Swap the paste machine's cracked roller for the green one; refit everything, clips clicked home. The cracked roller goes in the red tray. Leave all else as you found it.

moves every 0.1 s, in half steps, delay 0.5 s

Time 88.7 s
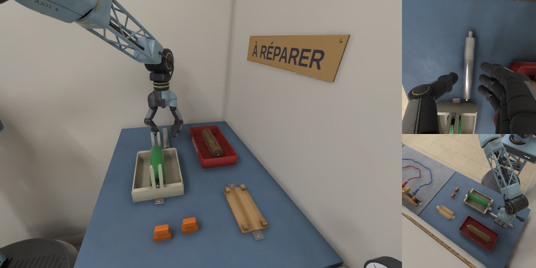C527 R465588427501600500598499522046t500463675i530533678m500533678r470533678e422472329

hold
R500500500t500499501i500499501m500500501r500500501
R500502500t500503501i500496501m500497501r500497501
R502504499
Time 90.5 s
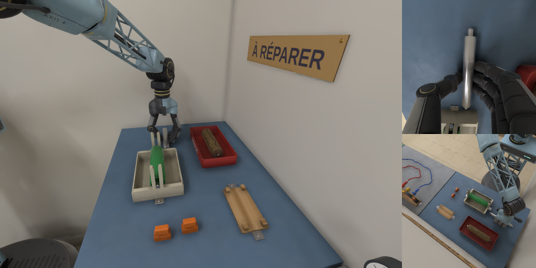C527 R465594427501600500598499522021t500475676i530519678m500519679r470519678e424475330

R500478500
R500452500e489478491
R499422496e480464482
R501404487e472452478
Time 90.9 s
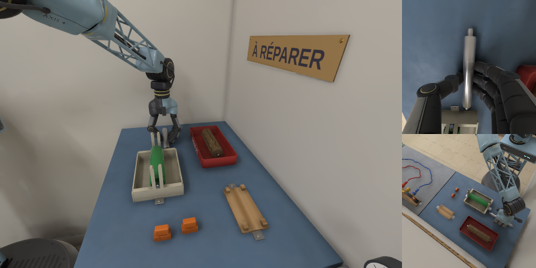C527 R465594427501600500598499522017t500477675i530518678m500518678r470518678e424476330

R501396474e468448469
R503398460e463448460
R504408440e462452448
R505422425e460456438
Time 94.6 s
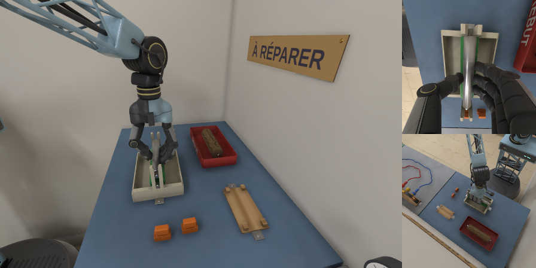C527 R469578370501600500598499522017t500477675i530518678m500518678r470518678e402461286

Rt500452494i500551480m500543494r500549480
Ri500521487m500519494r500521487
Rt500486495i500513489r500513490
Rt500491497
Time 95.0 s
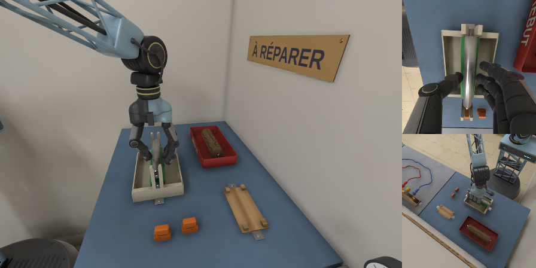C527 R468577370501600500598499522043t500468681i530547685m500534683r470548685e402461286

R500488500t500499498m500497500
R500466500t500505499m500493500
R499444496502506499500t500510499m500490500e474474492
R500430490506512495500t500509499m500490500e463466483
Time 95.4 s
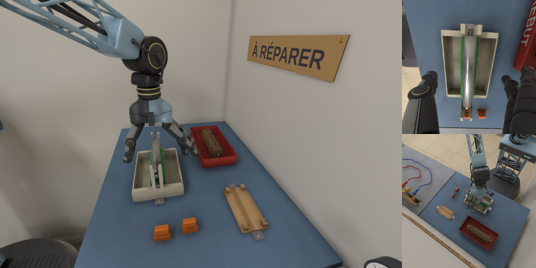C527 R469578370501600500598499522152t500413679i530615665m500588679r470616664e403461286

R504434478510520493500t500509499m500490500e452464471
R507450463513526491500t500508500m500490500e447468462
R509468451515530489500t500507500m500489500e446476455
R511480447516532491500t500507500m500489500
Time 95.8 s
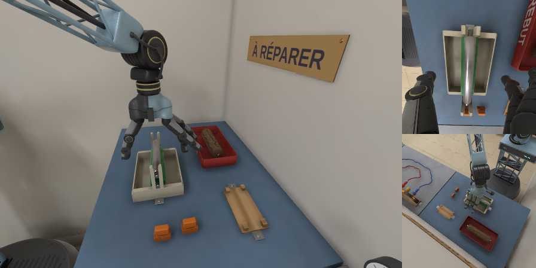C527 R469573370501600500598499522148t500413677i530624657m500584678r470624657e401460286

R508490450516532491500t500507500m500489500
R509496454516532488500t500507499m500489500
R509500454516532488500t500507499m500489500e451486466
R507502455515532489500t500508499m500489500e455488468
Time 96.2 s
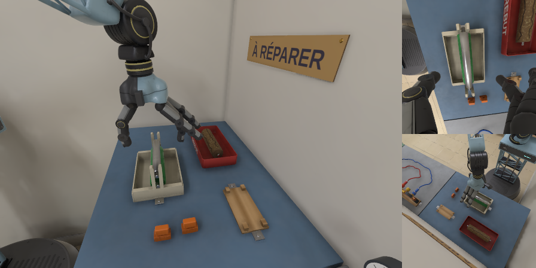C527 R470561364508599507600492505126t500423676i530624657m500572678r470624657e392452281

R507504455516532491500t500508500m500488500e455486476
R507502458515532489500t500509500m500488500e455480483
R507502458515532489500t500510500m500488500e457480489
R507504458516530488500t500510500m500488500
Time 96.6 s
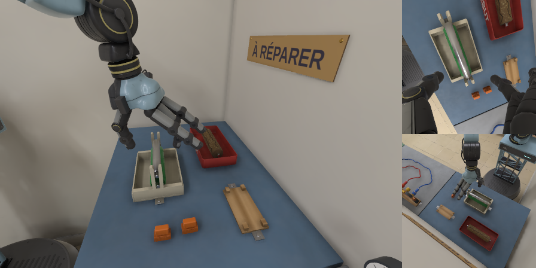C527 R472559354518597515597485480105t500431676i530624657m500559678r470624657e380448273

R507504458516530488500t500509500m500488500
R505504459515532489500t500509500m500488500
R506508461515532489500t500510500m500494500
R506510461515532489500t500511500m500494500
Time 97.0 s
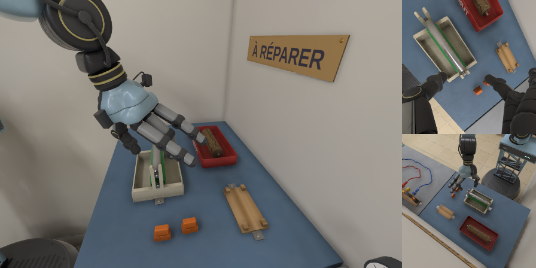C527 R474559344530593520588481456082t500439676i530624657m500545678r470624657e371445268

R508512460515532489500t500512500e484460543
R508516460515532489500t500512500e493454565
R507516465512528489500t500512500e501454580
R504512478507520493500t500503499m500495498e506462577
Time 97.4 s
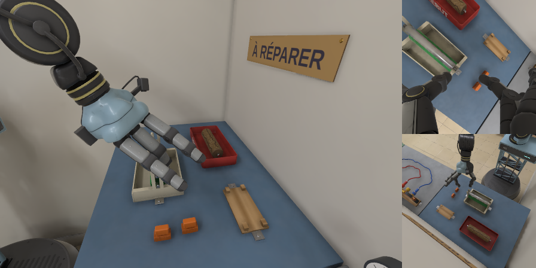C527 R475560336542588522574481435058t500450676i530624657m500531678r470624657e363439268

R501508484506512495500t500512497i500498502m500480493r500498502e509470567
R501510487505510496500t500502500i500501500m500501500r500500499e513474569
R501512487503512498500t500504501i500501500m500505502e517476574
R502508486503512498500t500501501r500502498e517478579
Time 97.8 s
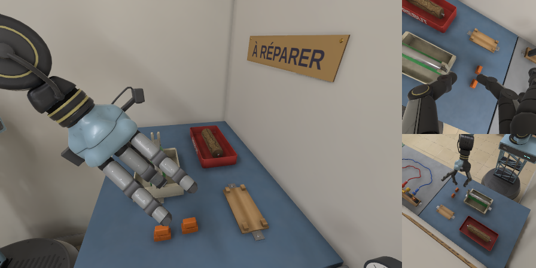C527 R477563327553582520555484418042t500462676i530624657m500527678r470624657e360431277

R504508485505512496500r500505496e520482575
R503514483506514495500r500505496e524490567
R504518482505516494500e525498556
R503520483505516494500
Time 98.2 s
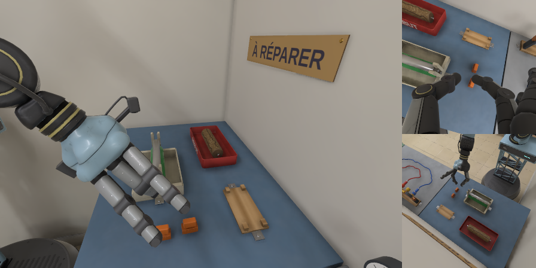C527 R478566324558579519546487412025t500470675i530625657m500519676r470622659e362425291

R503528483508518494500
R503540483510522493500
R502548486510522493500
R501546492505518494500
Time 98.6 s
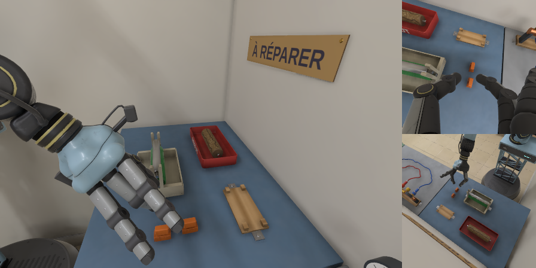C527 R478568320562576517537490408032t500471676i530625657m500526678r470625657e366422305

R499536496502512496500
R500518500
hold
hold
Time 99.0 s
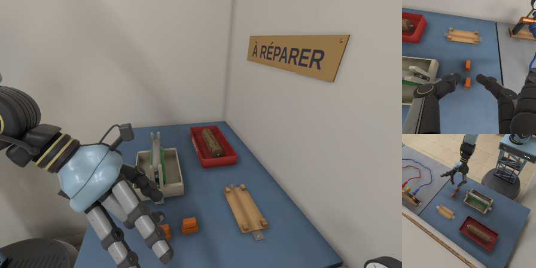C527 R479575317568572513524494403032t500471676i530625657m500526678r470624658e373424312

hold
hold
R501514502500502500500
R504528505502504499500
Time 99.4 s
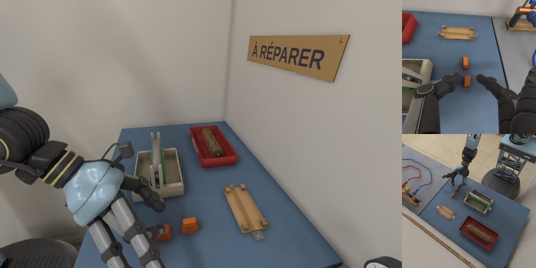C527 R479581316570570509517496402032t500471676i530625657m500526678r470624658e381428316

R504536505
R501532502500502500500
R500528500
R500524500
R500514500
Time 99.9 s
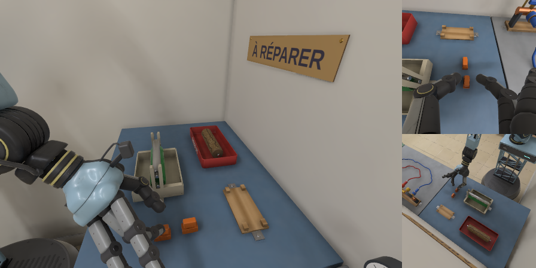C527 R479582316570571509517496401032t500471676i530625657m500526678r470624658e382428316

hold
hold
hold
R499504498t500502500m500498500r500501499
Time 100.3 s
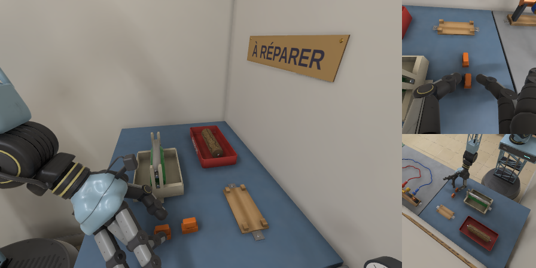C527 R480589317571570508515496401032t500471676i530625657m500526678r470624658e388433317

R499506498t500505500m500495500
R499506498
Rt500505500m500495500
R500500500t500505500m500495500
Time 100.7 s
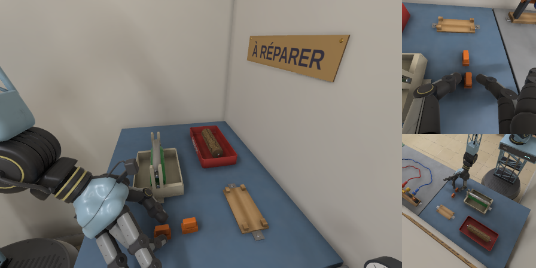C527 R480591317571570508515496401032t500471676i530625657m500526678r470624658e389434317

Rt500505500m500495500
Rt500505500m500495500
Rt500505500m500495500
Rt500505500m500495500
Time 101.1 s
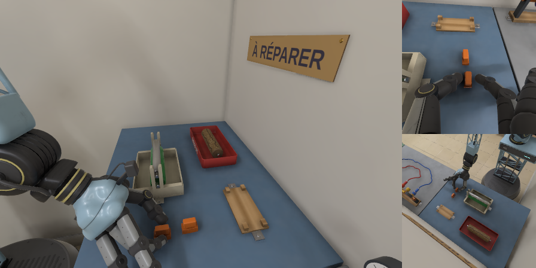C527 R480592316571570508515496401025t500474676i530625657m500523678r470623659e390435316

Rt500501500m500499500
Rt500511496i500498502m500482492r500500499
R500496500t500522489i500494505m500465480r500497503
R500476500t500531483i500491508m500454469r500493505
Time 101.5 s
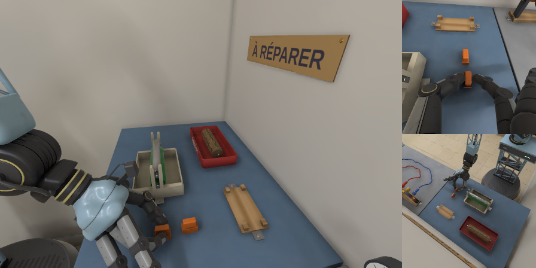C527 R480592316571570508515496401015t500479676i530625657m500517678r470623659e390435316

R500450503i500492507m500456471r500492506
R496424515i500492506m500455471r500492506
R492410530498500501500i500492506r500492505
R486410552i500493505r500492505
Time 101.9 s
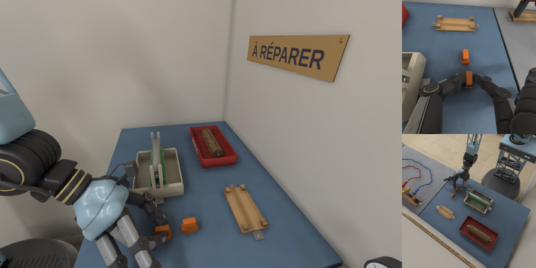C527 R480592316571570508515496401010t500482676i530625657m500515678r470622659e390435316

R482420570r500493505e428450557
R481434586r500492505
R479446597
R475456602r500500499e450474551
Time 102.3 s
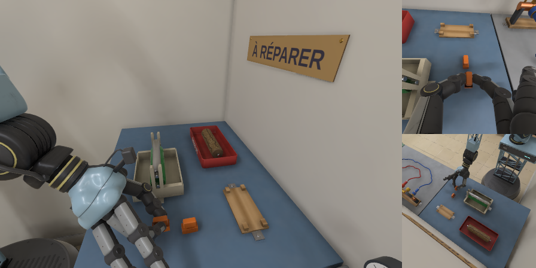C527 R480582318571570508515496401007t500484675i530615665m500514677r470613666e382429318

R475464605497500500500r500500499e455480540
R475474602r500499500e463486537
R475478602r500495503e468490538
R477478598r500494503e474490536
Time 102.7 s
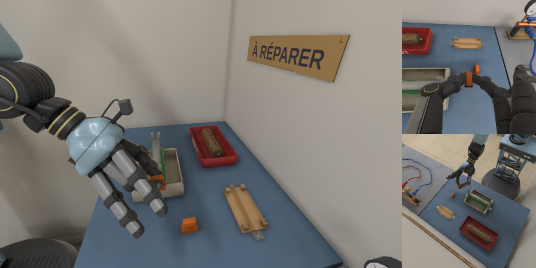C527 R476565332570571507515496401007t500484675i530607671m500514677r470605672e367418329

R478478592500498500500e476492532
R476482594e481496528
R476486596e488498524
R476496594500500500500e501502522
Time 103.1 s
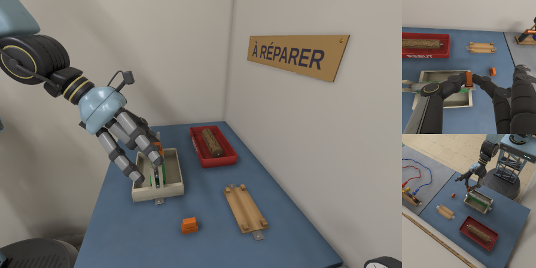C527 R471557353571570506514494401007t500484675i530606671m500514677r470602673e357413339

R481518583e520510525
R484536563e536518526
R491544536500500500500e543520518
R497538512
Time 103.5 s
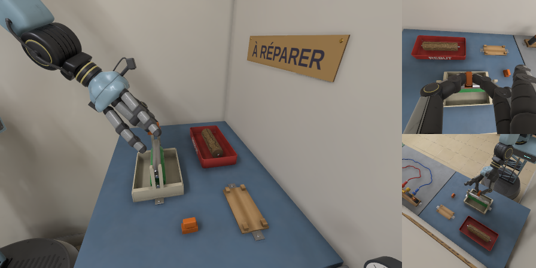C527 R466553374571570507515494401007t500484675i530606671m500514677r470596676e352411346

hold
R500506500
hold
hold
